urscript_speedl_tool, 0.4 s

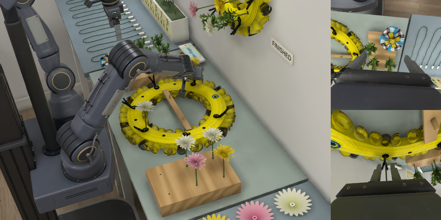R 2 1047 1563, 15 68 71, -97 -2 22, 26. L -294 902 1723, 0 100 0, -32 0 95, 110. Base. Camera 1136, -6 61 79, 99 10 0

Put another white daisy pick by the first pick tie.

speedl(in_tool([0.016, 0.002, -0.120, 0.03, 0.00, 0.03]), a=5) # right
rq_move(195) # right
speedl(in_tool([0.000, 0.000, 0.000, 0.00, 0.00, 0.00]), a=5) # left
rq_move(0) # left
set_base([0.000, 0.000, 0.000])
